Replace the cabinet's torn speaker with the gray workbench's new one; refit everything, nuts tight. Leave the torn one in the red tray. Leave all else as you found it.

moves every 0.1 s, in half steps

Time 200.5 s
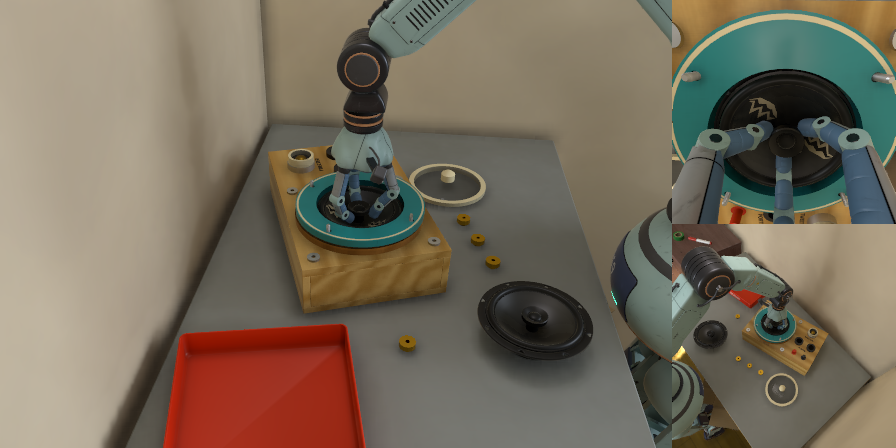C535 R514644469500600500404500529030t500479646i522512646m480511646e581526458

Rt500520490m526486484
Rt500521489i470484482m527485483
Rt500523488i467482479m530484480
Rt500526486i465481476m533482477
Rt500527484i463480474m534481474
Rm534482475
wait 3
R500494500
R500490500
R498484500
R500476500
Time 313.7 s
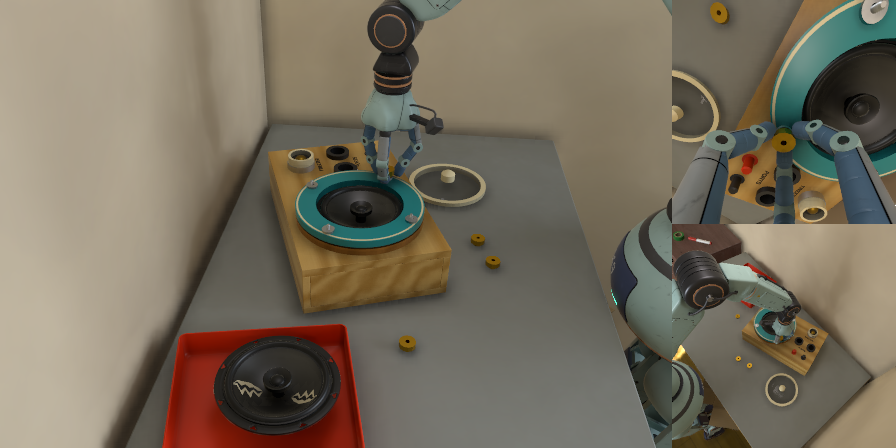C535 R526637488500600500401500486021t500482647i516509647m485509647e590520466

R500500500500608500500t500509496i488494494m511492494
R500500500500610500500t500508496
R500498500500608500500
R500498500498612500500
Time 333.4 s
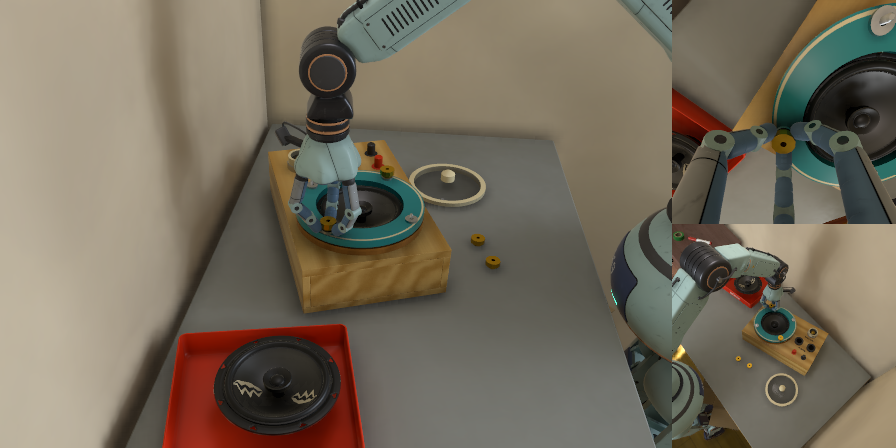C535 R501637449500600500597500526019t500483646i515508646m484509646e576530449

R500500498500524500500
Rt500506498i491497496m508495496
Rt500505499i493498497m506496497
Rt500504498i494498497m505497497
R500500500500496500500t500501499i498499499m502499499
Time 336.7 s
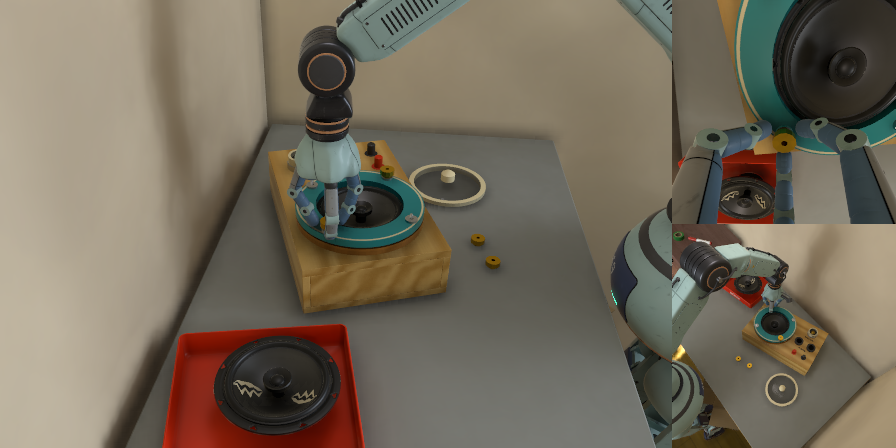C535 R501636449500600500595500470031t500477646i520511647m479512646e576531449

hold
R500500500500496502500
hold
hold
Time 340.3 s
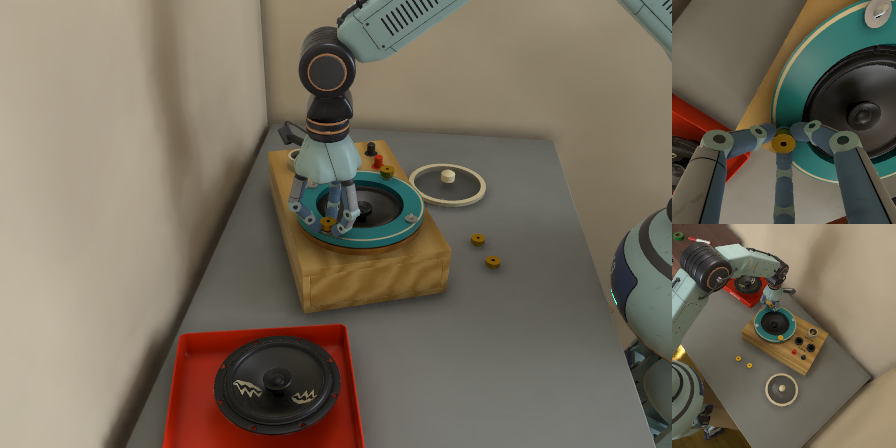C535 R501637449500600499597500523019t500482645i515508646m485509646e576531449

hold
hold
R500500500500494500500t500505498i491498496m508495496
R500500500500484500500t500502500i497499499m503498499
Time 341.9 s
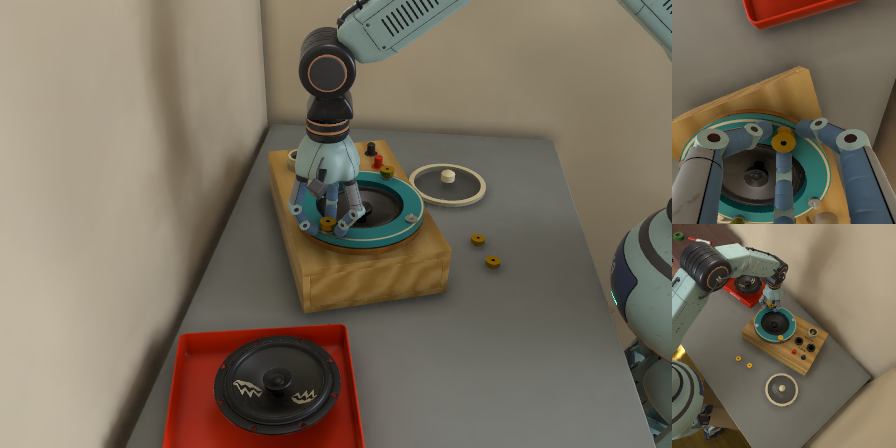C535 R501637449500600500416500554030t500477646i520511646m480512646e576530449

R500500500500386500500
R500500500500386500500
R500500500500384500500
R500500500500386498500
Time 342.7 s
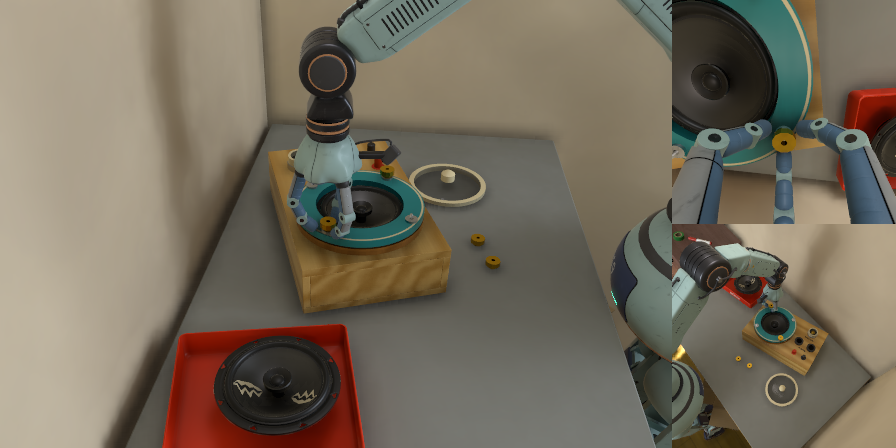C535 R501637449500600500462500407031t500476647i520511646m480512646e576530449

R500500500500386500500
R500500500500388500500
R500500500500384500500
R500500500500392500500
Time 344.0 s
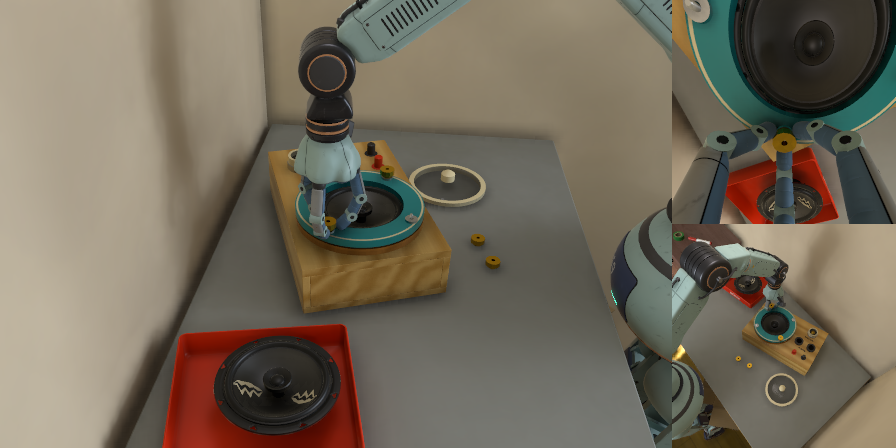C535 R501637449500600500565500424021t500482648i516510647m483510647e576531449

R500500500500594500500t500503498i498499498m503498498
R500500500500610500500t500507496i493496496m507496496
R500500500500614500500t500510495i490494494m511494494
R500500500500616500500t500510496i489494495m511494495
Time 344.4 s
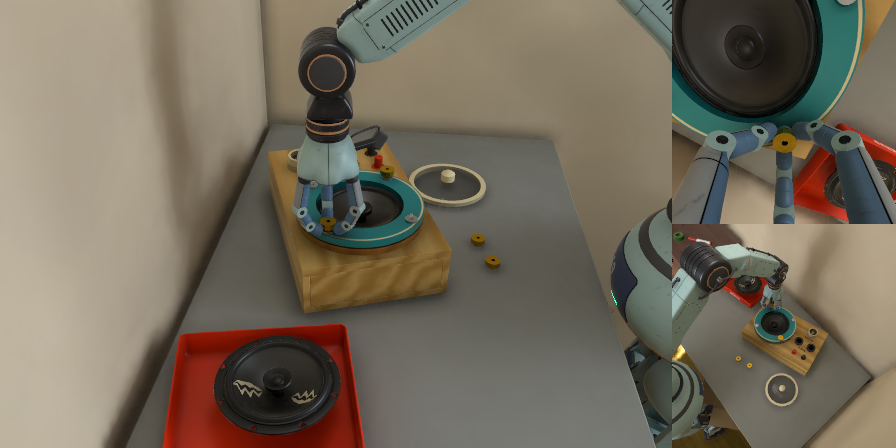C535 R501637449500600500493500400019t500483646i516509646m485509646e576531449

R500500500500614500500
R500500498500616500500i489494495
R500500498500614500500
R500500498500614500500
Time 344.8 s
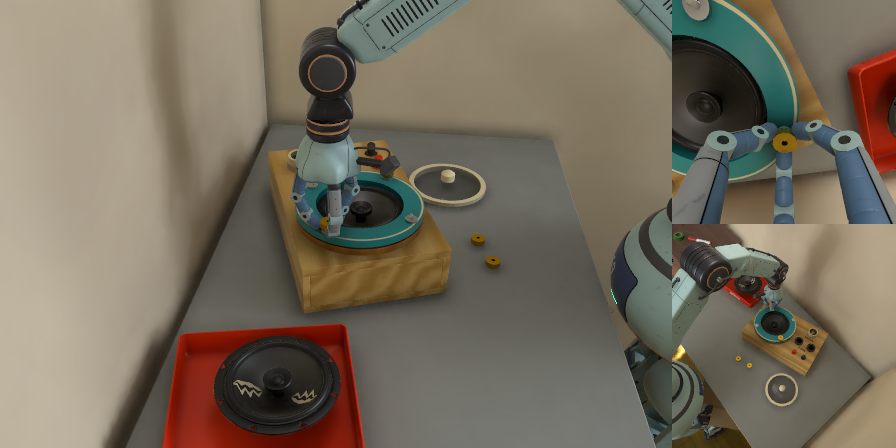C535 R501637449500600500420500441019t500483647i516509646m485509646e576531449

R500500500500616500500
R500500500500614500500
R498500500500614500500
R498500500500612500500
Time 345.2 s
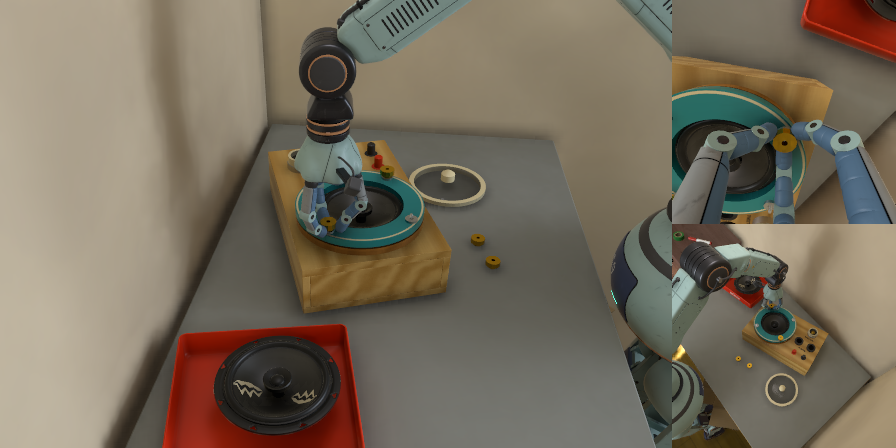C535 R502637449500600500403500525019t500483647i516509646m485509646e576531449

R498500500500612500500
R498500500500614502500
R498500500500614502500
R498500500500616500500
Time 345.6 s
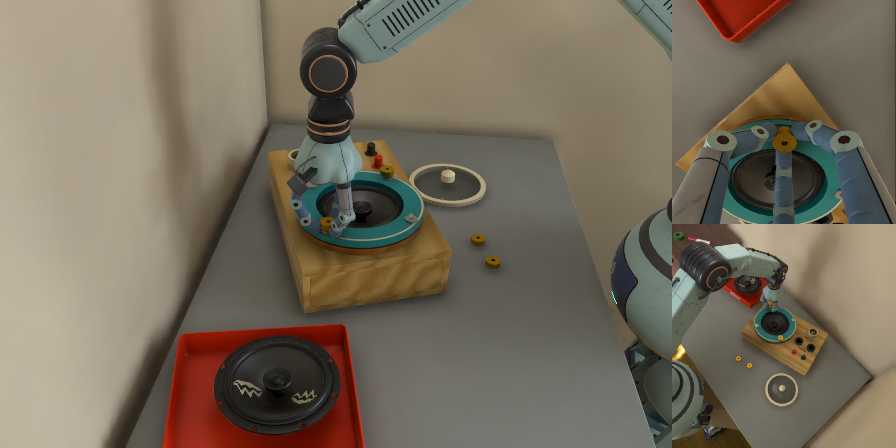C535 R502637449500600500455500590019t500483647i515509646m485509646e576530449

R498500500500614500500
R498500502500614500500
R500500502500614500500
R500500502500614500500
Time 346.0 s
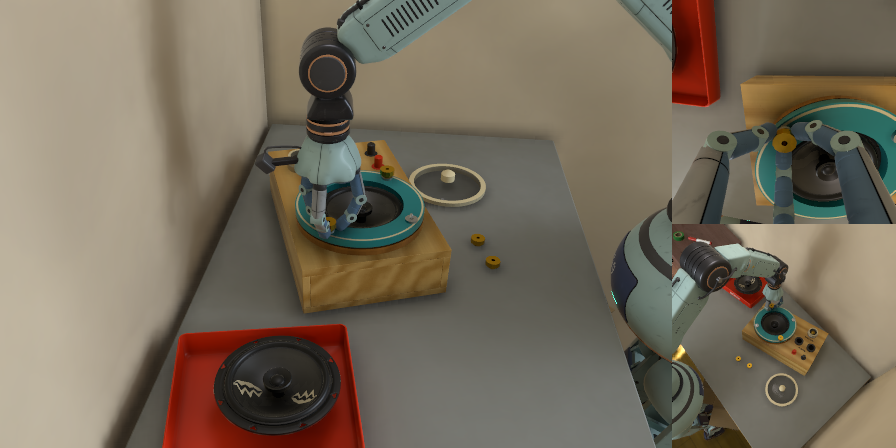C535 R501637449500600500540500592019t500483647i515509646m485509646e576531449

R500500502500614500500
R500500502500614500500
R500500502502608500500
R500500502502564500500
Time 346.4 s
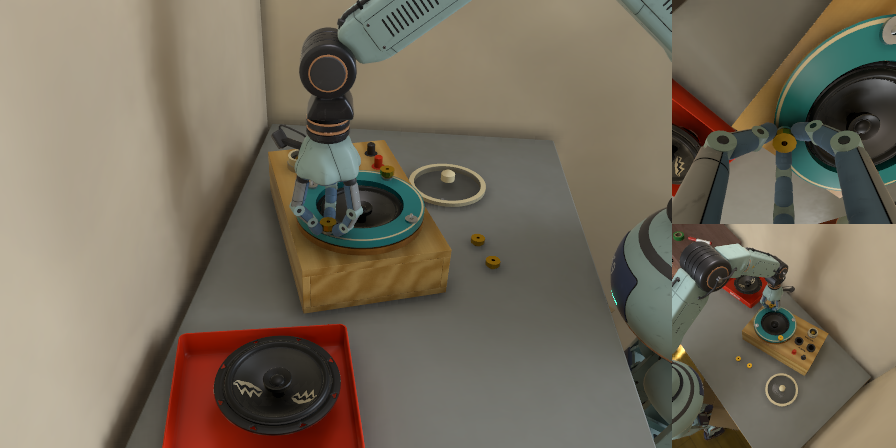C535 R501637449500600500595500531019t500483647i515509646m485509646e576530449

R500500502500524500500
hold
hold
Rt500507497i492495496m508497496
R500500502500496500500t500502499i497498499m503499499
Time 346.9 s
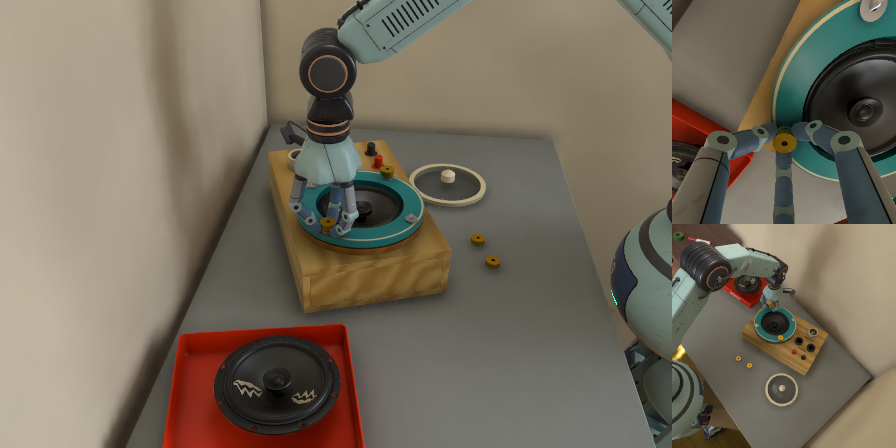C535 R501637449500600500598500521019t500483647i515509646m484509646e576530449

Rt500499500i501501500m499500500
R502498500t500497500i503502500m498501500
R502484500500494500500t500495500i505502500m496502500
R504470502500486500500t500493500i505503500m495504500
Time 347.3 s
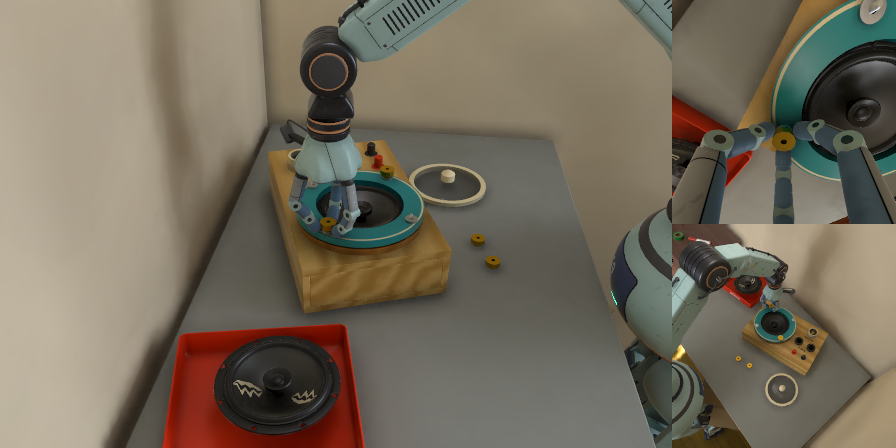C535 R501635449500600500597500523025t500480647i518511646m482510647e577530449

R522464511500464500500t500495500i503502500m497502500
R547466521500442498500t500498500
R571472532500422498500
R589480542500406500500
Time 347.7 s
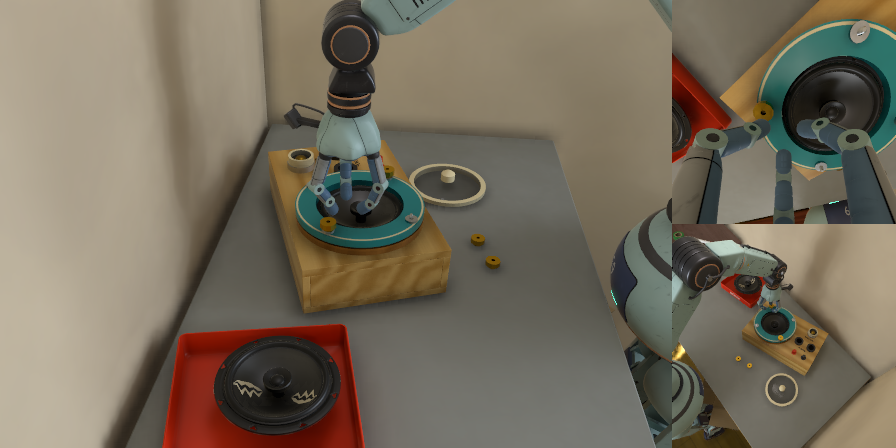C535 R511628454500600500579500561033t500475647i521512646m479512647e585521451

R595486546500400500500
R597490548500398498500
R597494546502396498500
R599500545502394500500
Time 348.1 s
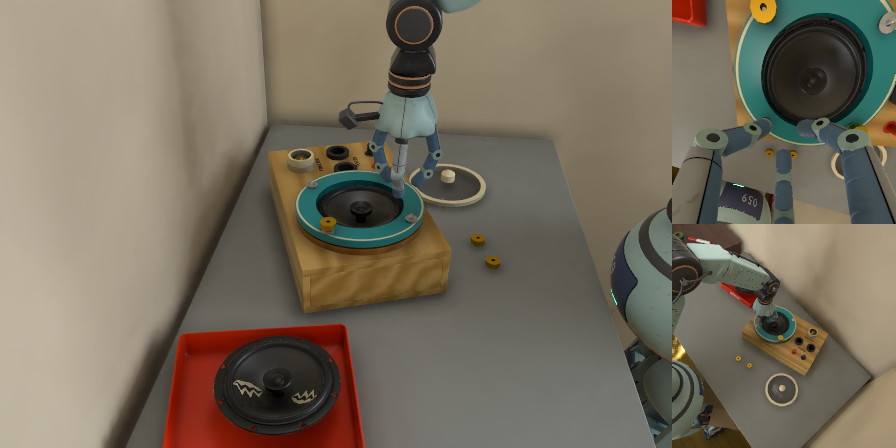C535 R532626464500600500514500599033t500475647i521512646m479512647e600511454

R599510545500394498500
R597522546500396498500
R589542542500396498500
R579560536502394498500
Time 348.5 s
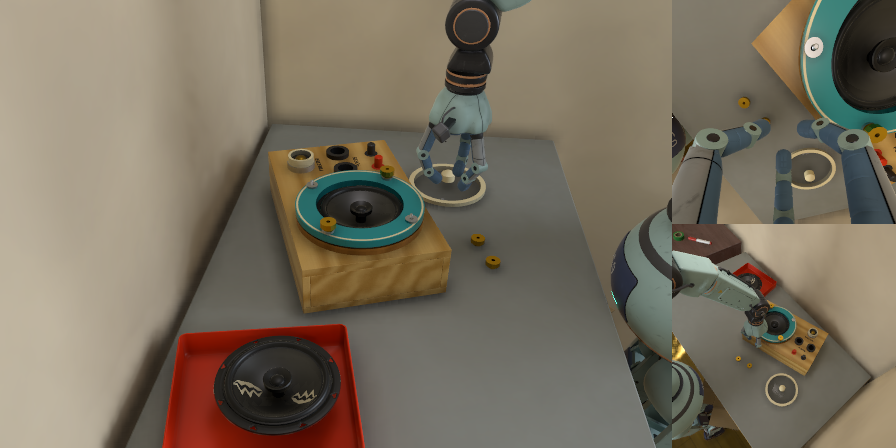C535 R554632473499600500439500580033t500475647i521512646m479512647e611506457

R565576530502396500500
R555586525500398500500
R541590519500402498500
R526584513502412498500
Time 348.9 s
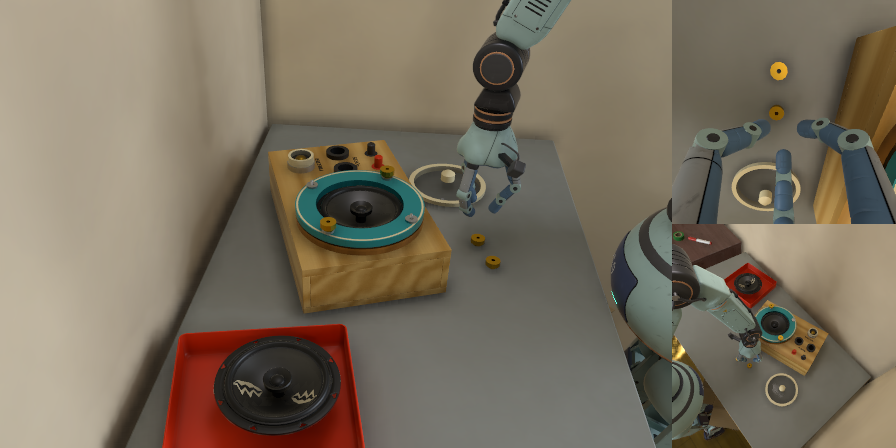C535 R566650479500600499401500515033t500475647i521512646m479512647e603511464

R514564506502434500500
R504542500500460500500
R502520500500480500500
hold
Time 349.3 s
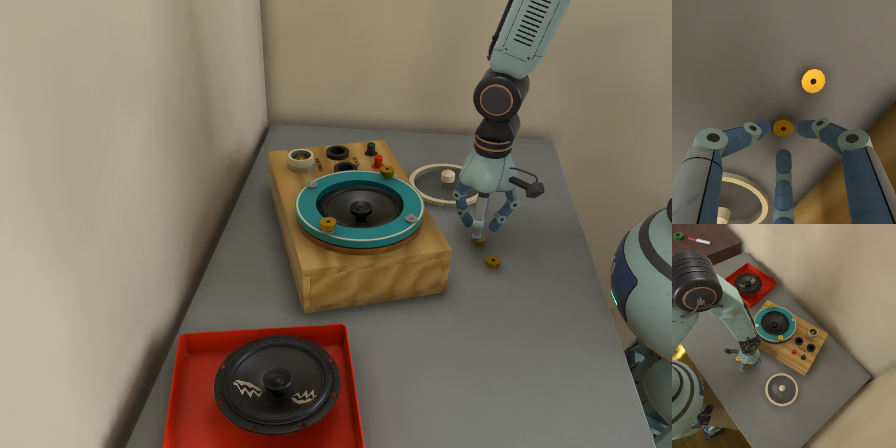C535 R568660480500600500402500480033t500475647i521512646m479512647e595516468

R500500500
R500500500500500500500
R500500500
hold
R500502500
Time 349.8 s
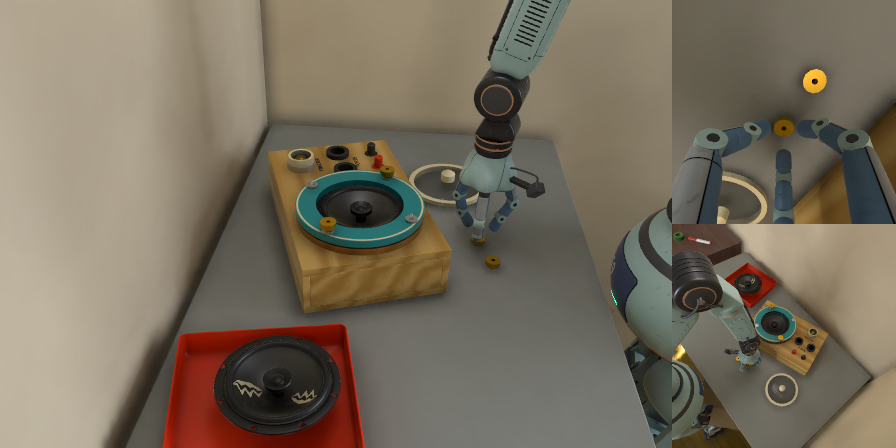C535 R568660480500600500402500480033t500475647i521512646m479512647e595516468

R500514500
R500524502
R498528502
R500526500
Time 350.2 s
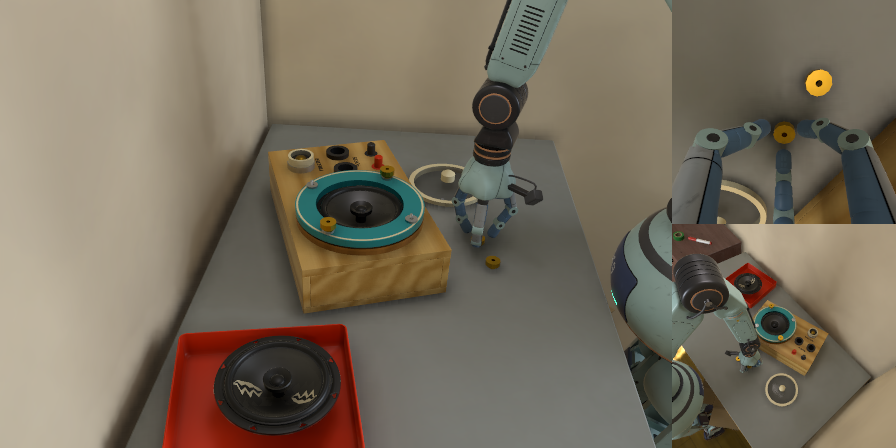C535 R568665480500600500402500480033t500475647i521512646m479512647e591520469

R500516500
hold
hold
hold
Rt500506500i497498500m504498500
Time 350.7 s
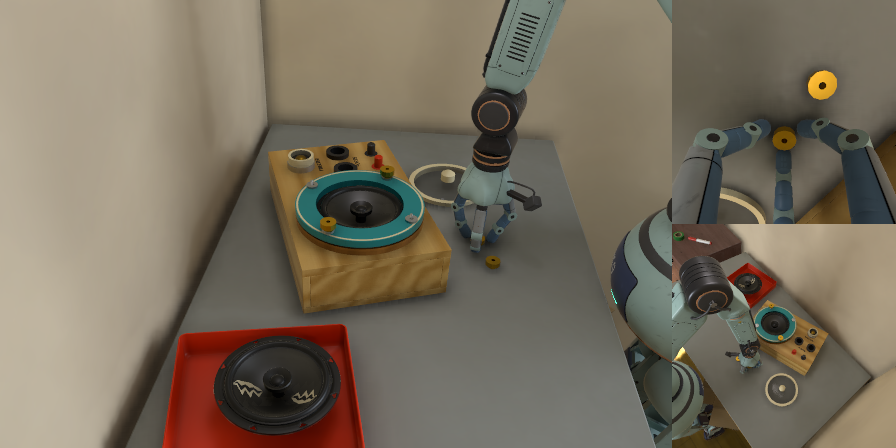C535 R568667480500600500402500480033t500475647i521512646m479512647e590521470

R500500500500498500500
Rt500506499i496498500m504498500
Rt500506500i496498500m505498500
Rt500505500i496498500m504498500
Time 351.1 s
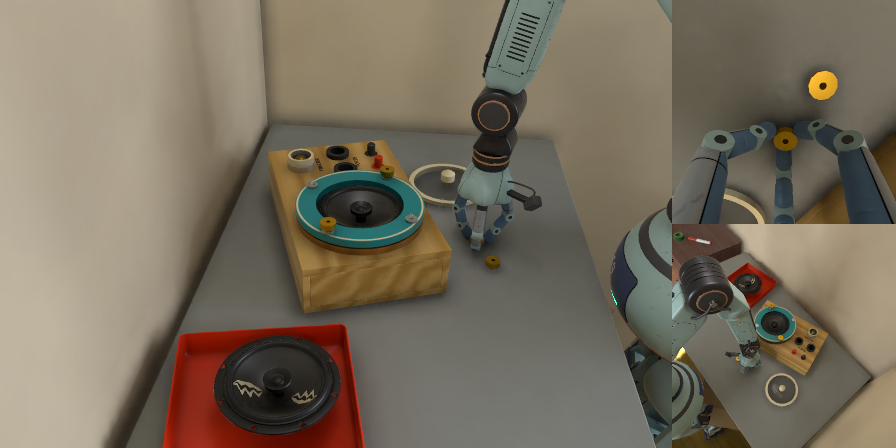C535 R568667480500600500402500479022t500482647i517510646m483510647e590521470

R500500500500498500500t500499500i501500500m502499500
Rt500503498i496497498m505497498
R500498500500498500500t500507496i491494495m509495495
R500484500500496500500t500511495i487492493m512493493
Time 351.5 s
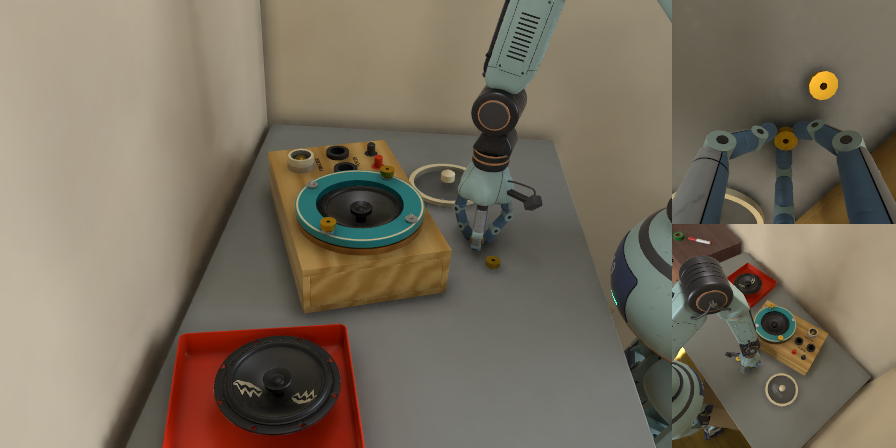C535 R568666480500600500402500478020t500483646i517510646m485509647e590521470

R498466500500490500500i488493494
R496446500500472500500t500509496
R492430500500454500500
R484420500500444500500
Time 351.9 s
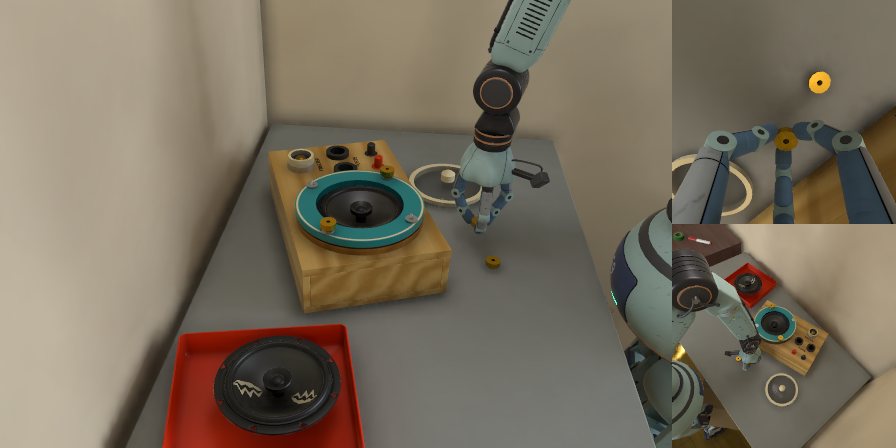C535 R567655480500600500409500459018t500484646i516510646m485508646e599513466

R474420501500442500500m511495495
R464426501500442500500
R456430501500442500500
R450436501500444498500
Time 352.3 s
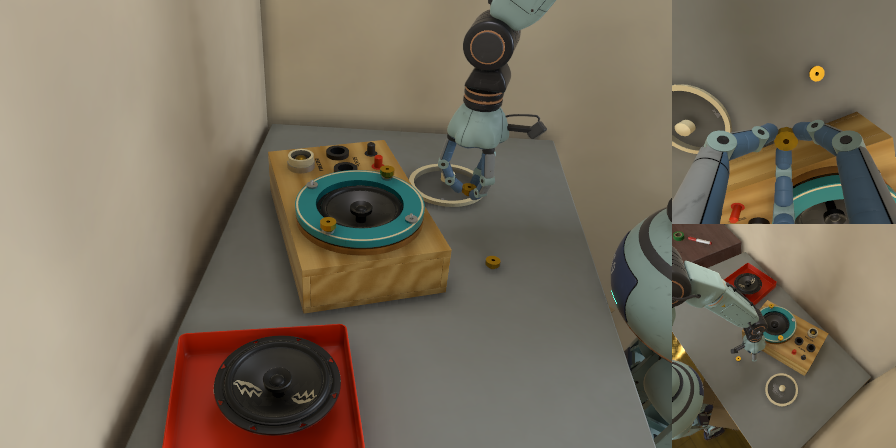C535 R559638480500600500436500423019t500484646i516510646m485508646e609507461

R442442501500442498500
R432454500500442500500
R424464500500442500500
R420476502500442500500
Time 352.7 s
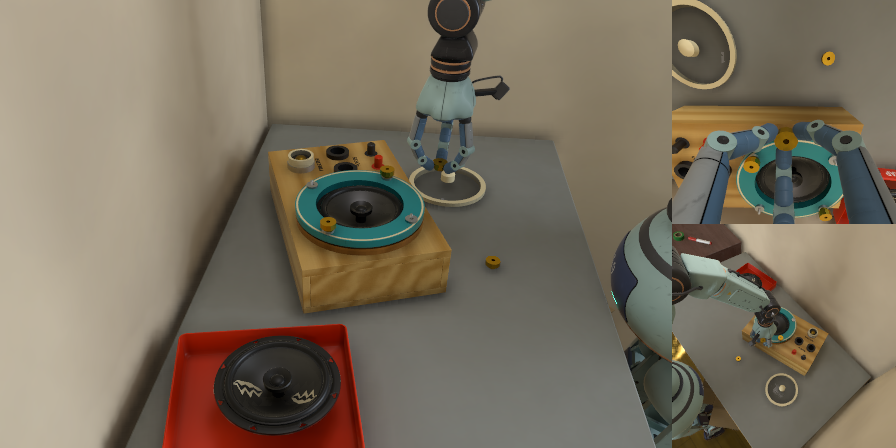C535 R545627480501600500476501403019t500484646i516510646m485508646e607508460

R418484502498444502500
R416490502498442502500
R416496500500442500500
R416500500500442500500
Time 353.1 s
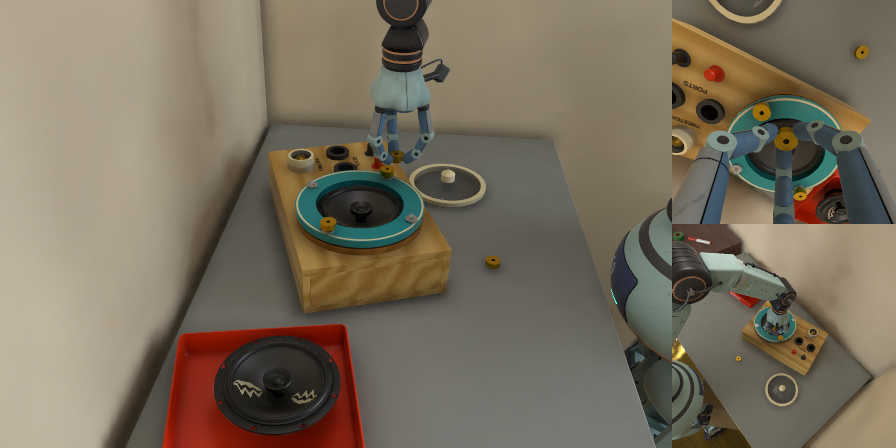C535 R527624481501600500519500402019t500484646i516510646m485508646e596515461

R416500502500442502500
R416502502500442502500
R418506500500442502500
R420510500500444502500
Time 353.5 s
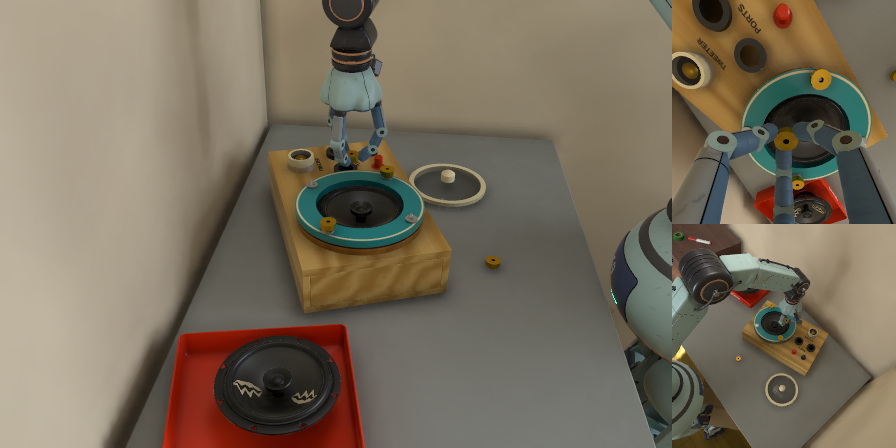C535 R508625481501600500560499420019t500484646i516510646m485508646e583525463

R426510502500448502500
R444508501500460502500
R462506501500474502500
R482502500500488502500
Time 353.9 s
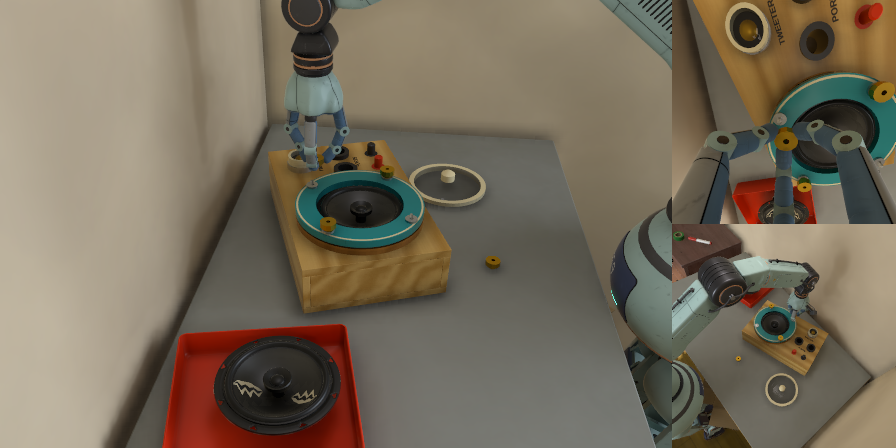C535 R495627481500600500582500442019t500484646i516510646m485508646e574535463

hold
R500500500
hold
R500502500500498500500
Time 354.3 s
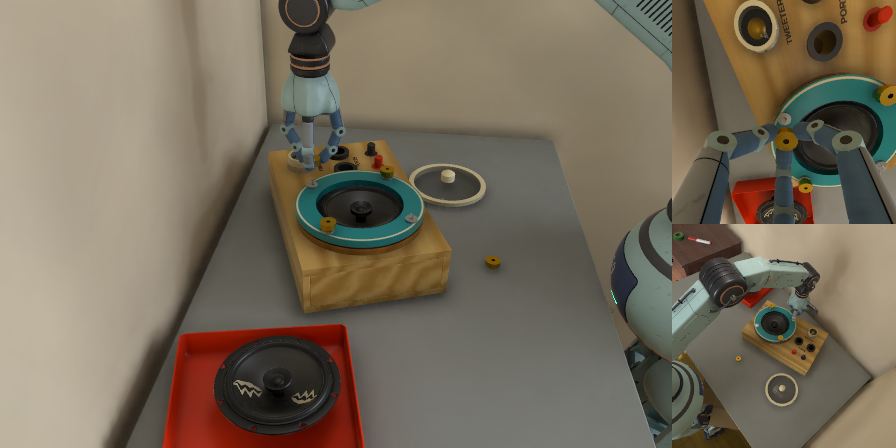C535 R494627481500600500582500443019t500484646i516510646m485508646e574535463

R498512500500490500500
R496522500500482500500
R498528500500478500500i488492494m512496494
R500530500500480500500
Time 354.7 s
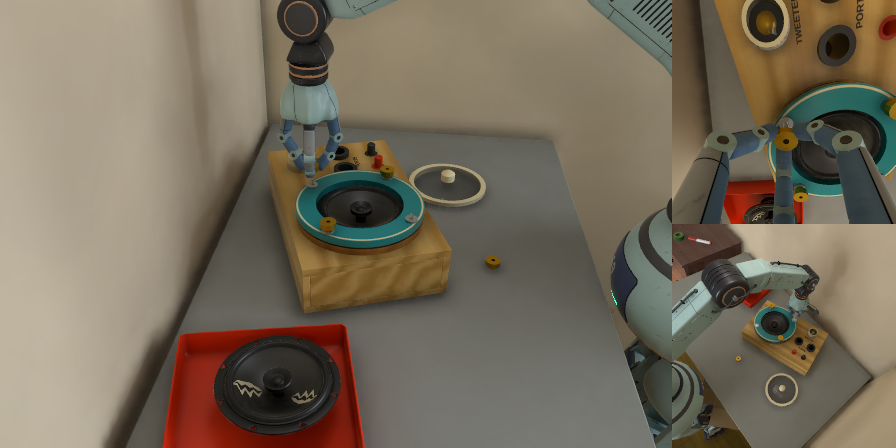C535 R494631481500600500589500454019t500484646i516510646m485508646e573537464

R500522500
R500512500
R500506500
R500506500i487493494m510494495
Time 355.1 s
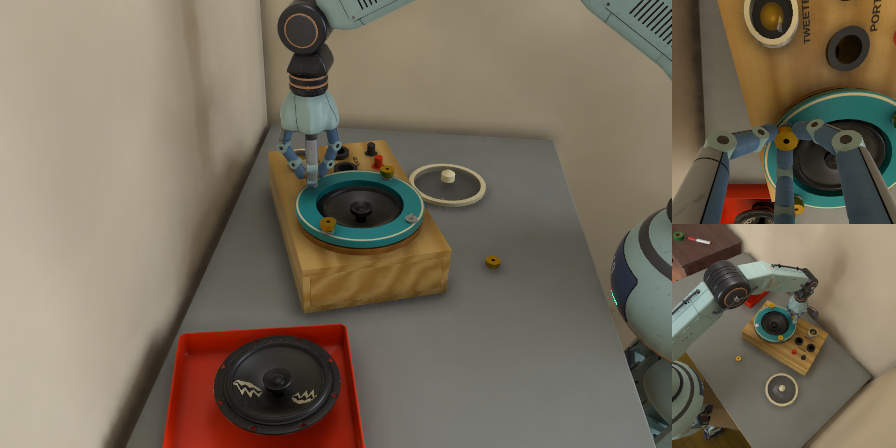C535 R494634481500600500591500458019t500484646i517509646m486509646e572538464

hold
hold
R500500500500498500500
hold
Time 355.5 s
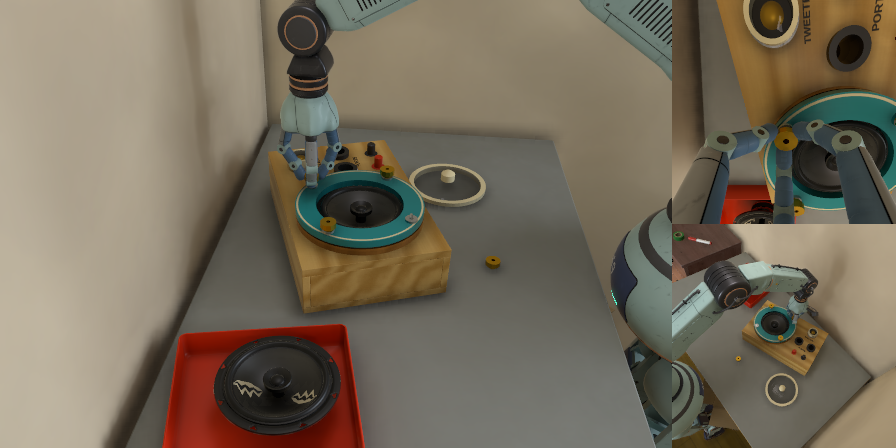C535 R494635481500600500591500458019t500484646i516509646m485508646e571539464

hold
R500500500500506500500
R500502500500514500500
R500504500500524500500
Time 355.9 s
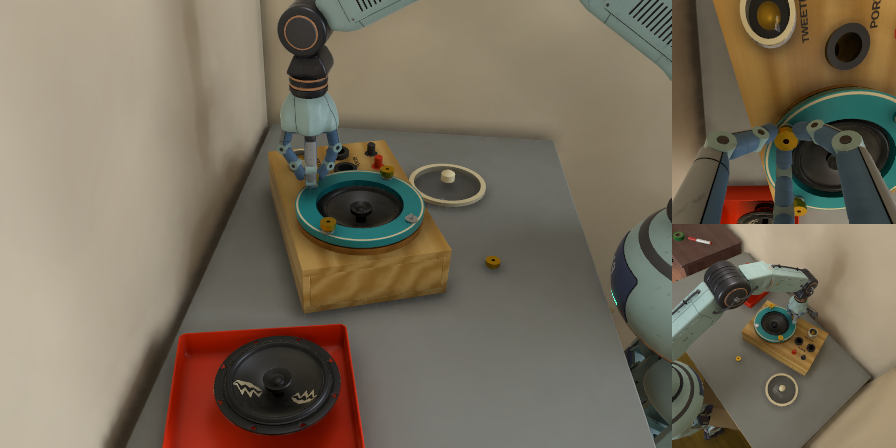C535 R494635481500600500589500454019t500484646i516509646m485508646e571539464

R500504500500540500500
R502504500500570500500
R502504500500598500500
R502504500500612498500
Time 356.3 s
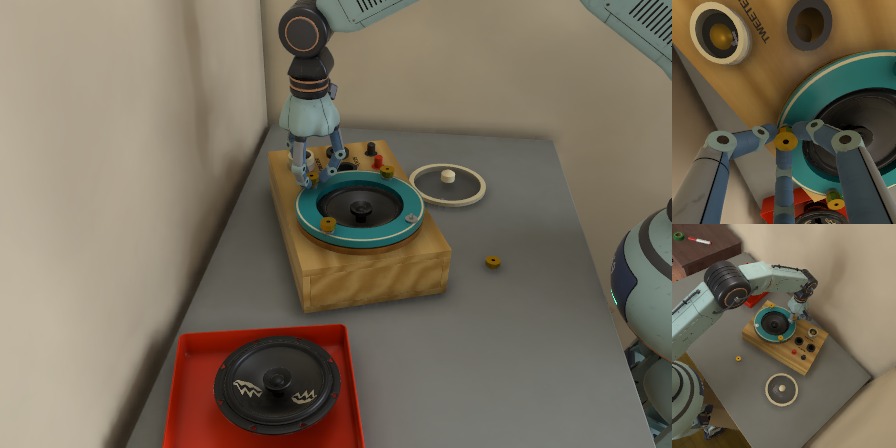C535 R494635481499600500554500416018t500484646i516509646m485509646e571539464

R502504498500614498500
R502504498500616500500
R502504498500614500500t501509496i487494494
R500504498500616500500
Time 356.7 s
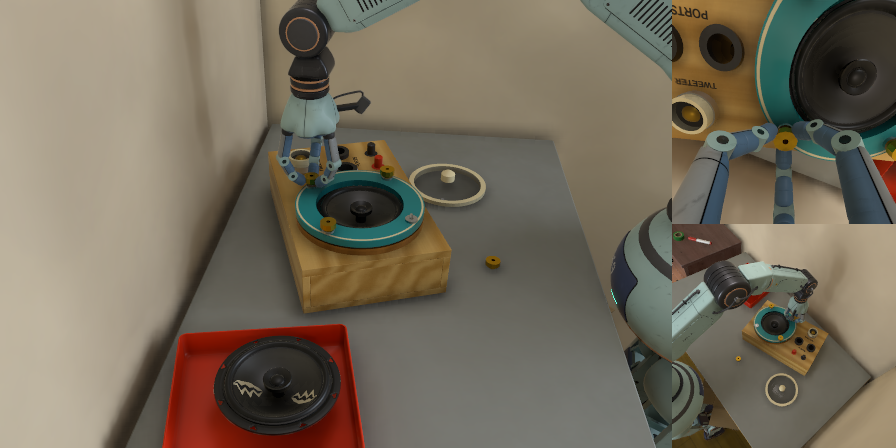C535 R494635482500600500472500404018t500484646i516509646m485508646e571539464

R500504498500616500500
R500502496500612500500
R500504498498614500500
R500504498498614500500
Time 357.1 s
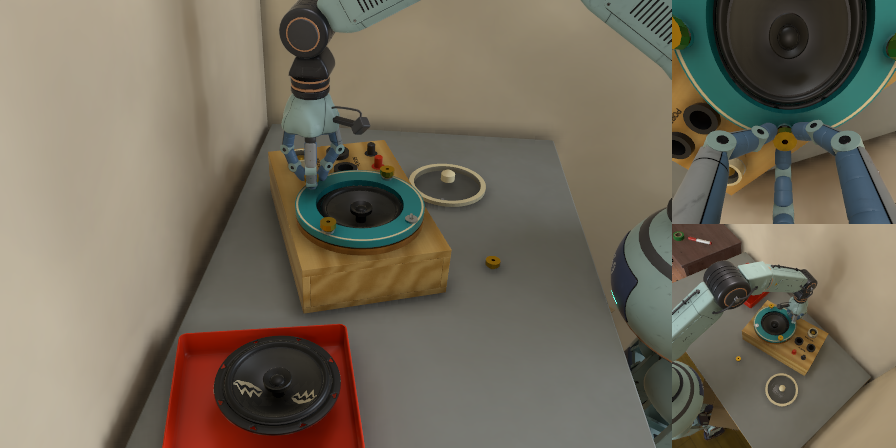C535 R494636481500600500408500460018t500483646i516509646m485508646e572538464

R500502498500616500500
R498504498500614500500
R498504498500616500500
R498502500500612500500
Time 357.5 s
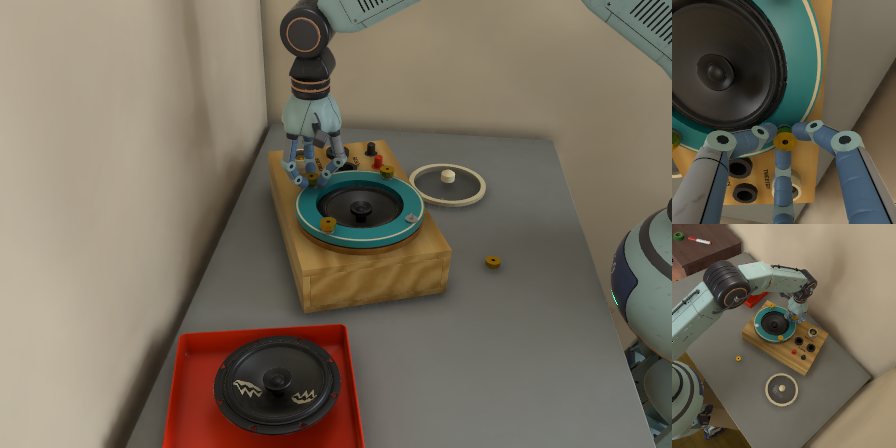C535 R495636481500600500410500544018t500484646i515509646m485508646e572538464

R498504500500616500500
R498504500500614500500
R498504500500616500500
R498504502500614500500
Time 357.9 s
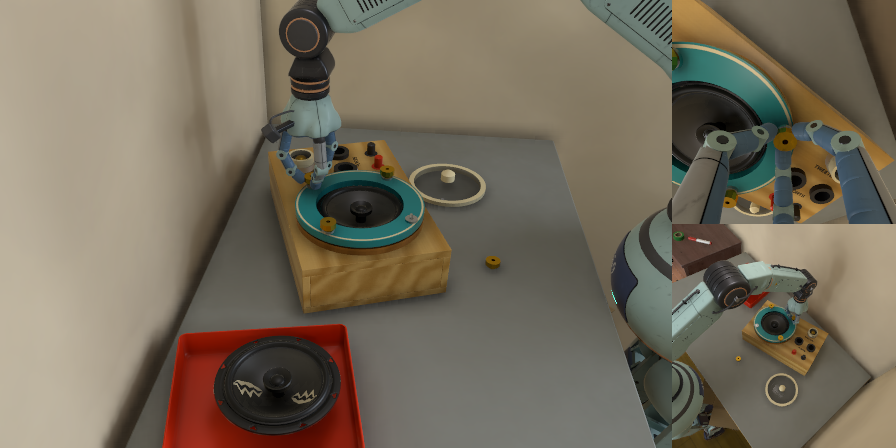C535 R494636481500600500477500597018t500483646i515509646m485508646e571539464

R500504502500612500500
R500504502500614500500
R500504502500614500500
R500504502500614500500
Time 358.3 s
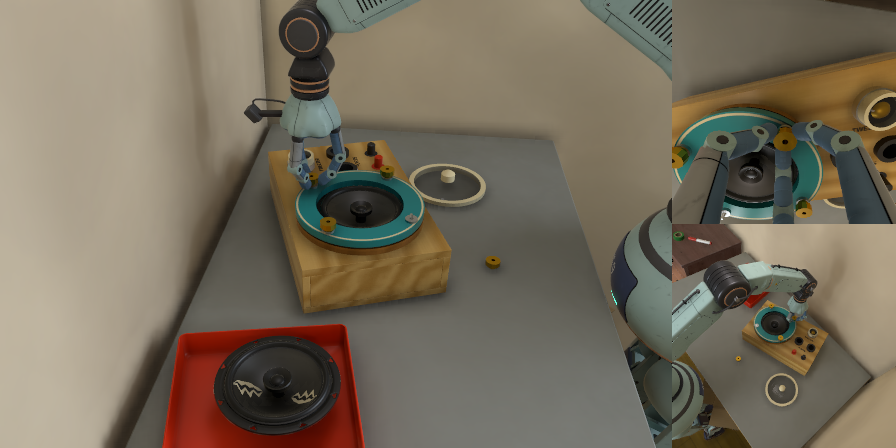C535 R494636481500600500559500581018t500483646i516509646m485508646e572538464

R500504502500614500500
R502504502500614500500
R502504502500608498500
R502504502500568498500t501510496m511497496
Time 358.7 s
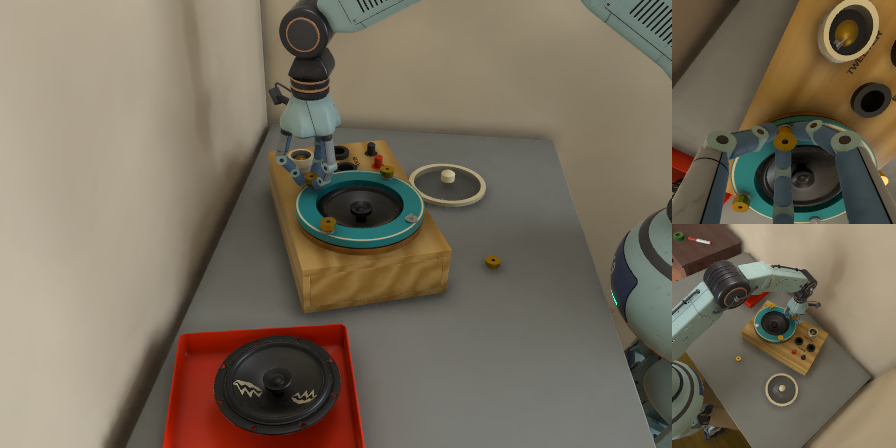C535 R494636481500600500600500510018t500483646i516509646m485508646e571539464

R502504502500524500500
R502504500500504500500
hold
R500500500500500500500
hold
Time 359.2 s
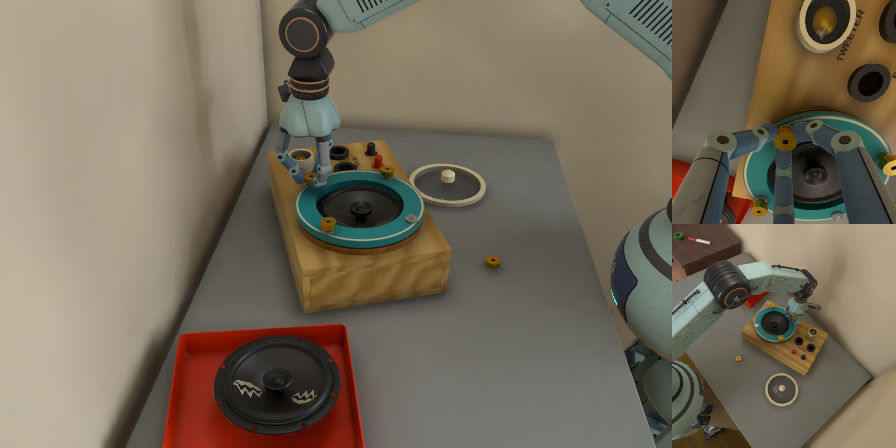C535 R494635481499600500600501498019t500484646i516509646m485509646e572538464

hold
hold
R500500500t501509496i488493494m511495495
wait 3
Rt501509496i489494494
R502502500500496500500t500504498i494497497m505498497
R504504500500482498500t500499500i501500500m499500500
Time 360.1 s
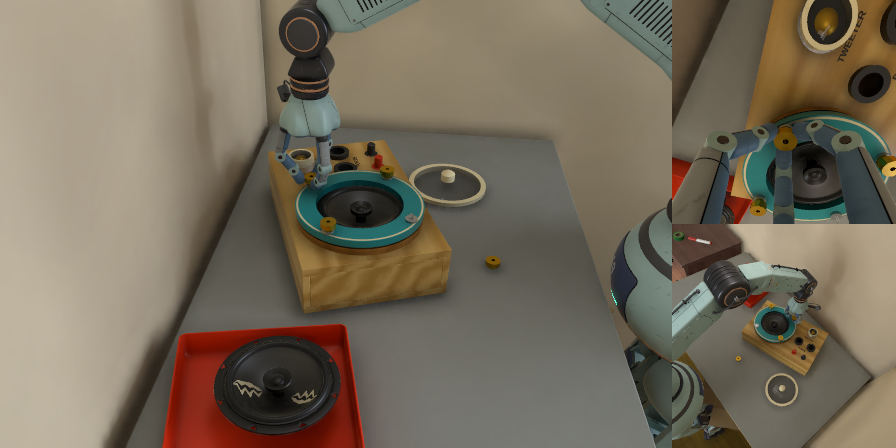C535 R494636481499600500600501502019t500483647i516509646m484508646e572538464

R504504500500444498500t500498500i502501500m498501500
R502504500500404500500t500496500i504502500m497503500
R500502502500386500500t500496500i504502500m497503500
R500500502500384500500
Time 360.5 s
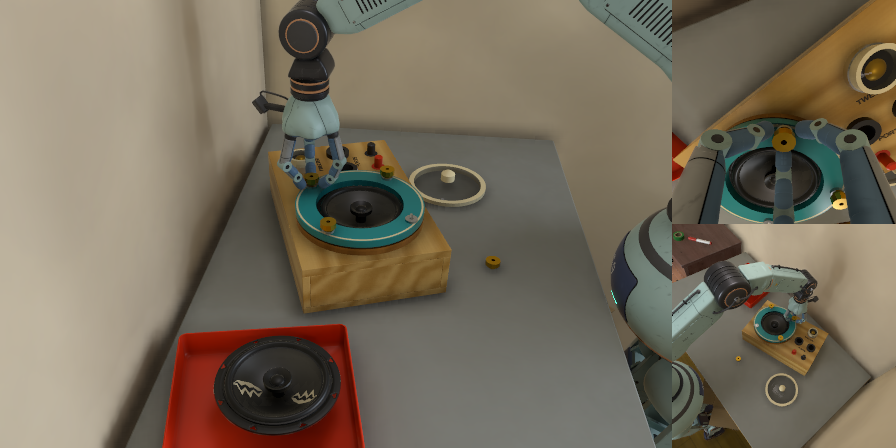C535 R494636481500600500575500566028t500478647i520511646m481510646e571539464

R500500500500382500500t500498500i501500500
R500500500500380500500m499501500
R500500500500384500500t500499500
R500500500500384500500
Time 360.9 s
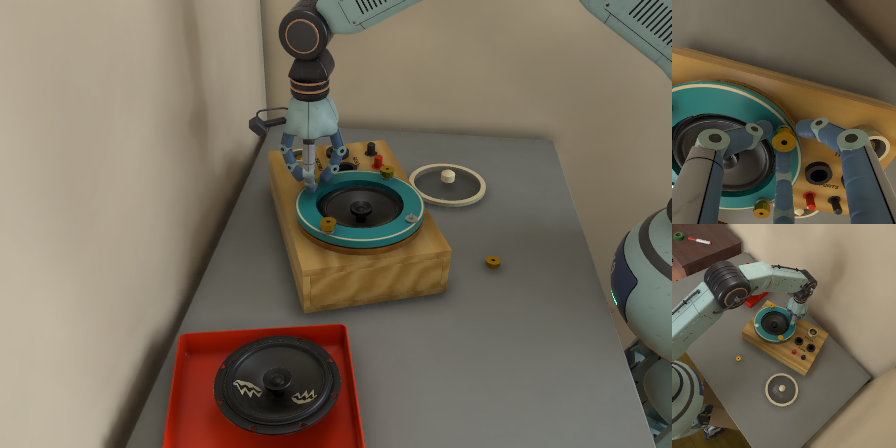C535 R494636481500600500494500600030t500477647i520511646m480511646e571539464

R500500500500382500500
R500500500500384500500
R500500500500384500500
R500500500500382500500
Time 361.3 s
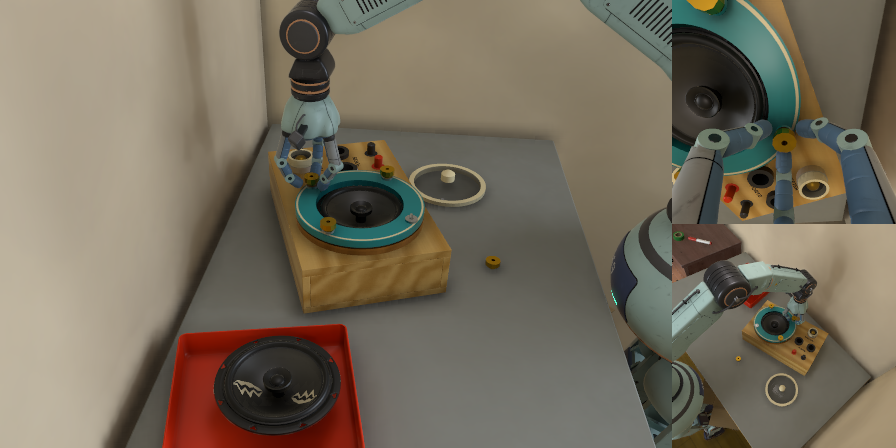C535 R494636481500600500419500558031t500477647i520511646m480511646e572538464

R500500500500382500500
R500500500500380500500
R500500500500384500500
R500500500500382498500
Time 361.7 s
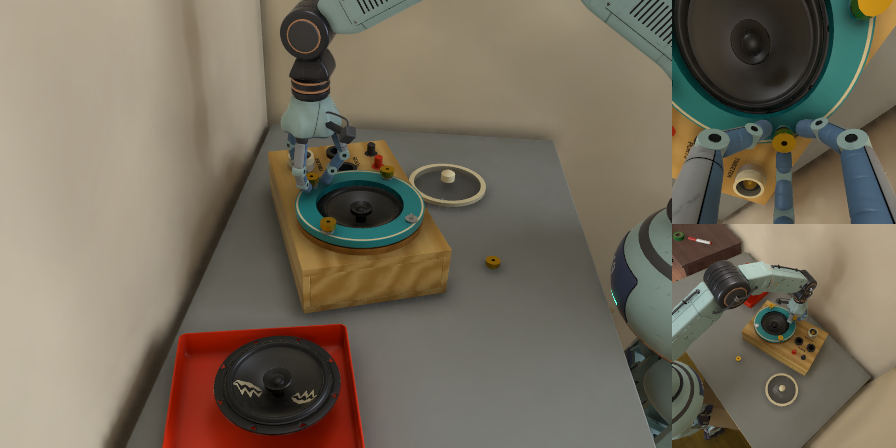C535 R494636481500600500404500473031t500477647i520511646m480511646e572538464

R500500500500382498500
R500500500500382500500
R500500500500384500500
R500500500500384500500
